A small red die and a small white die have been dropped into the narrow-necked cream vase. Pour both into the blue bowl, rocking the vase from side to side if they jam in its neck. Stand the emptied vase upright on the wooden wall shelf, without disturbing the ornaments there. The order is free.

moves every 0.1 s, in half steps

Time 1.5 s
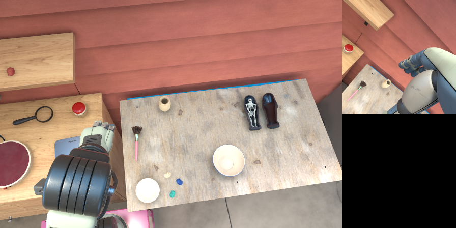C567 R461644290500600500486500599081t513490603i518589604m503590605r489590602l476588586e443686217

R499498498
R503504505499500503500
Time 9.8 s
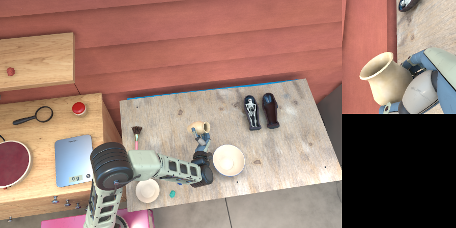C567 R535774352459483590567562542052t513509605i518574605m503573605r489571602l477569592e459697294

R554500436505520529500e528504494
R555500433506520527500
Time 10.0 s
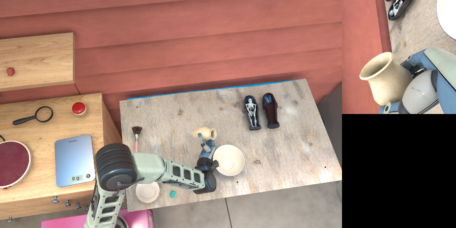C567 R542774345469477592563568538052t513509605i518574605m503573605r489571602l477569592e462698293

R550502438505518525500
R538502454503512519500
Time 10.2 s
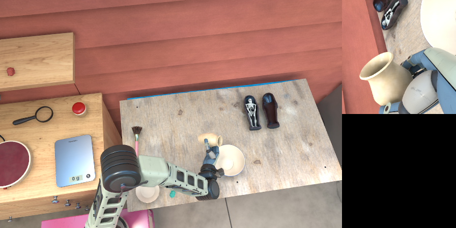C567 R548775339477473594558573535052t513509605i518574605m503573605r489571602l477569592e465698292

R525500470503508510500
R512498484502504504500
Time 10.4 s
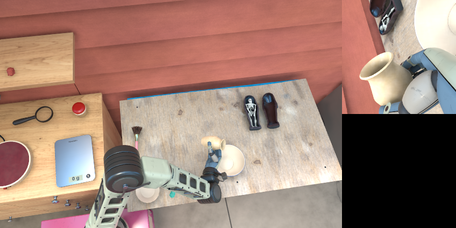C567 R550775337480472594557574535052t513509605i518574605m503573605r489571602l477569592e467699292

Rt502544484m501484497
R497496499500500500500
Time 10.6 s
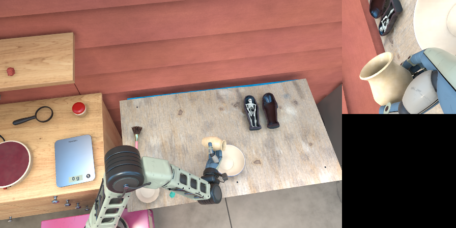C567 R550775336480472594557574535052t513509605i518574605m503573605r489572602l477569592e468699292

R497496499
R498496496501500502500
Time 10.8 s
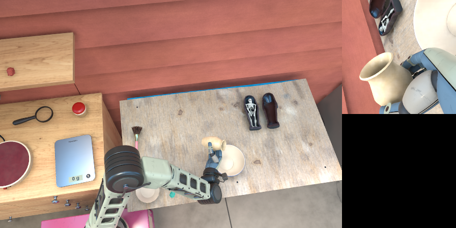C567 R550775336480472594557575535052t512509605i518574605m503574605r489572602l477569592e468699292

R500496496501502506500
R503496494502504512500
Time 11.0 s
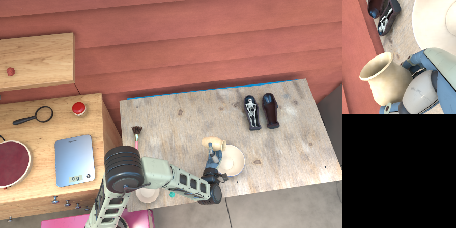C567 R551775336482471594555576534052t512509605i518574605m503574605r489572602l477569592e468699291

R508496489504508520500
R510498485506510528500
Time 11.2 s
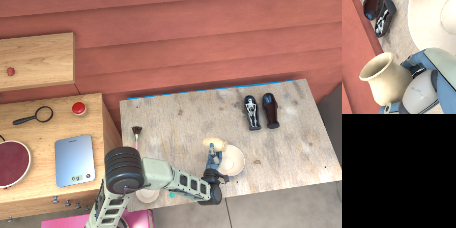C567 R552775335488467594549580534052t512509605i518574605m503574605r489572602l477569592e468698291

R512500484509512534500
R514502483509512534500
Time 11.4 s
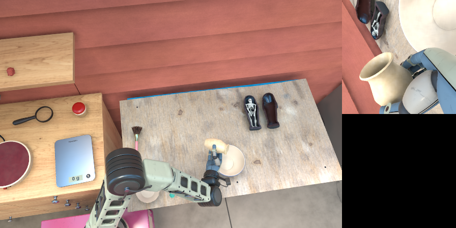C567 R554775333496463593539585535052t512509605i518574605m503574605r489572602l477569592e469698290

R515502485508512535500
R511502487508512535500e505502502
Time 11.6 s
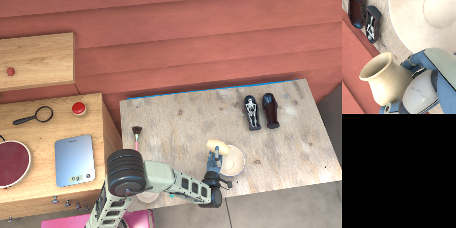C567 R556776332506461592530588536052t512509605i518574605m503574605r489572602l477569592e470698289

R509502491509510534500e503502501
R506502494509510534500
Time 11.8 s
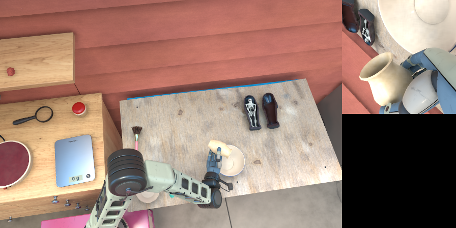C567 R557777331514459590519590538052t512509605i518574605m503574605r489572602l477569592e470698289

R505500497510512535500
R504500500512512534500
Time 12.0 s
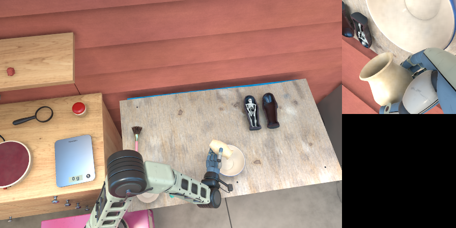C567 R558777331524458587509591541052t512509605i518574605m503574605r489572602l477569592e470698288

R503502501511512533500
R503502501509512534500
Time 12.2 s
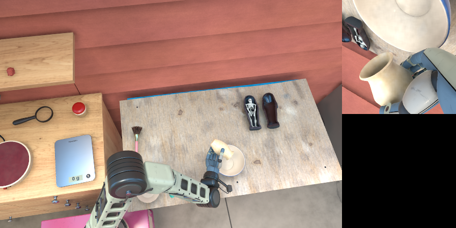C567 R559778331533458584499589545052t512509605i518574605m503574605r489572602l477569592e470698287

R501500502509510534500
R503500501511510533500
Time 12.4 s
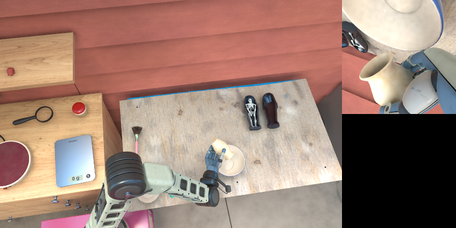C567 R560778331542460581490587548052t512509605i518574605m503574605r489572602l477569592e469697286

R504502500512512534500
R505504502512510534500
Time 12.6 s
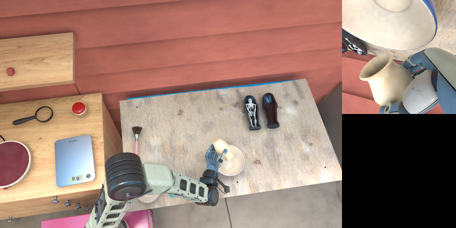C567 R561779332551462578480583553052t512509605i518574605m503574605r489572602l477569592e469697286

R507504501511510533500
R508504498511510533500
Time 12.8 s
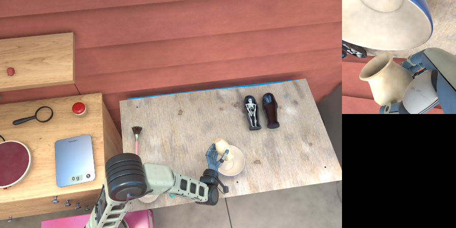C567 R562780332558466574473577557052t512509605i518574605m503574605r489572602l477569592e470697285

R510504497511510533500
R514504497512510534500
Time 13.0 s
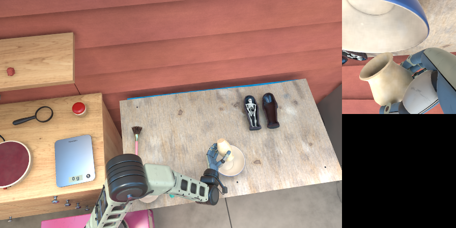C567 R564781331565471570465571562052t512509605i518574605m503574605r489572602l477569592e470697285

R514506497514510533500
R513508495514510533500
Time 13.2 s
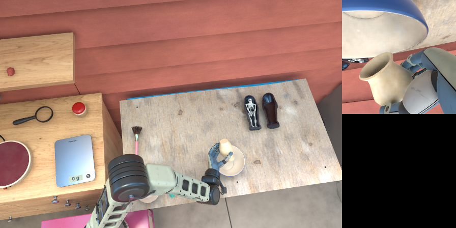C567 R566782331571476566459562567052t512509605i518574605m503574605r489572602l477569592e472697285

R513508495514510533500e510506506
R515508494513508532500
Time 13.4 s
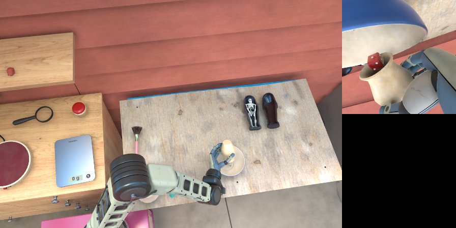C567 R568784331576482563454553571052t512509605i518574605m503574605r489572602l477569592e473698285

R512506493512506530500
R511504494511506528500
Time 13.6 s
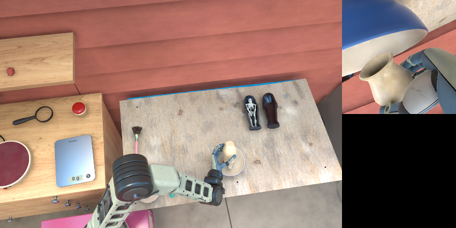C567 R569785330579489560450544574052t512509605i518574605m503573605r489572602l477569592e474699285

R507502496509504520500
R504500495505502513500
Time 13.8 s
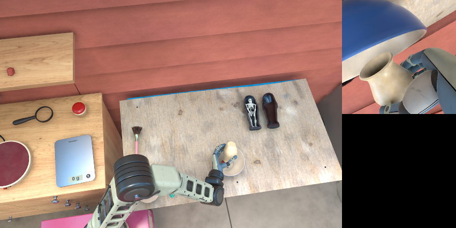C567 R570785330581492559448539576052t512509605i518574605m503573605r489572602l477569592e475699285

hold
hold
hold
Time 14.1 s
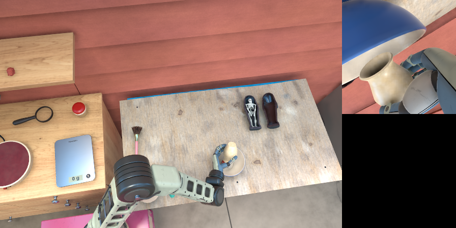C567 R570786329581494559448538576052t512509605i518574605m503573605r489572602l477569592e476699285

R497484499496500493500
R495468498492498486500
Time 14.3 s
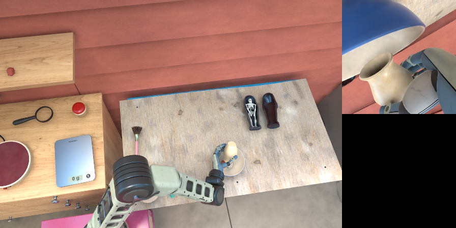C567 R570784330580492559449541575052t512509605i518574605m503573605r489572602l477569592e475698284

R488446500488496479500
R484432500483494473500
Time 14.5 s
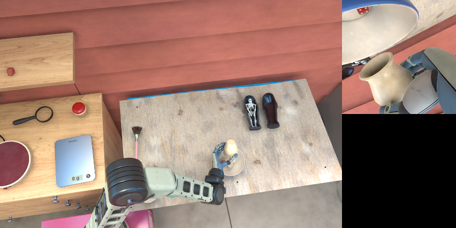C567 R569777330578488561451549572052t512509605i518574605m503573605r489572602l477569592e471696282

R479424503481492469500t504544484i498472496r501492499
R476422502481490469500
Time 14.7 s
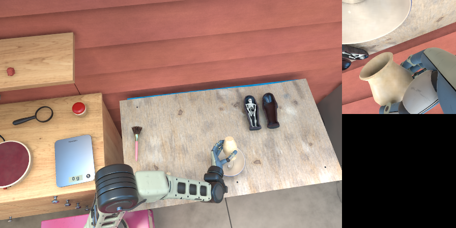C567 R566769330575484565455560566052t513509605i517574605m503573605r489571602l477569592e464692277

R471420502483490468500
R466418505482490467500
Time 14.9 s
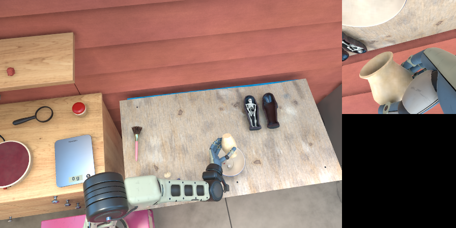C567 R563761331570480569461570560052t514509605i517574605m503573605r489571602l477569592e458689270

R462420505482490467500
R459420504483490468500
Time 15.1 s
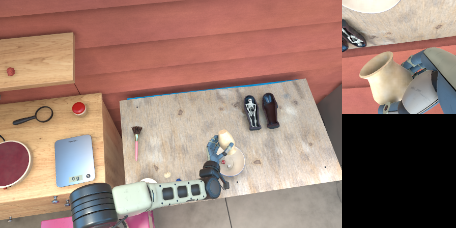C567 R559752332564476573468578554052t514509605i517574605m503573605r489571602l477569592e452686263

R457420505484490470500t501544483
R454420507485490469500
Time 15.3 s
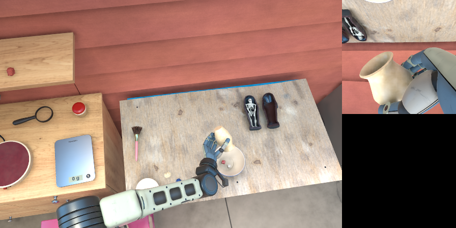C567 R554744333559474577476585548052t514510605i517574605m503573605r489571602l477569592e446684254

R449420507484488467500
R446418509484488467500
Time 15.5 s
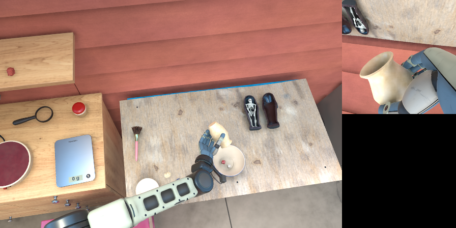C567 R548735334552472581485590541052t514510605i517574605m503573605r489571602l477569592e441683245

R444422510484488467500
R441422509484486467500
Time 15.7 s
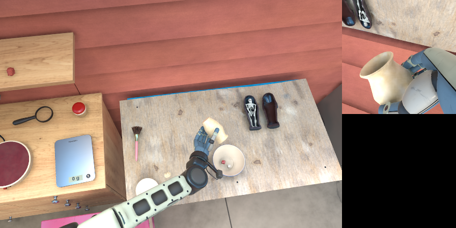C567 R541727335544471585495593535052t514510605i517574605m503573605r489571602l477569592e436683237

R440422510484486467500t500544484r502492500
R438424511485488469500
